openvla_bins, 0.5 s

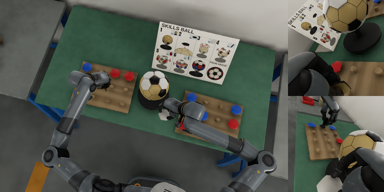R 106 87 1420, -20 47 86, -62 -74 26, 20, tips 17 22 123, 26 72 125, 6 45 63, -14 43 56. L -208 -51 1504, -1 32 95, -84 51 -18, 0, tips 17 -40 123, 24 -54 125, 6 -56 125, -14 -42 56. Base. Camera 2334, 0 -33 -95

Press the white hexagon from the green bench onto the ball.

113 96 90 146 128 77 14 128 129 128 127 127 128 128 128 128 128 128 128 128 128 128 128 128 128 1 128 128 128 128 128 128 128 128 128 128 128 128 128 128 128
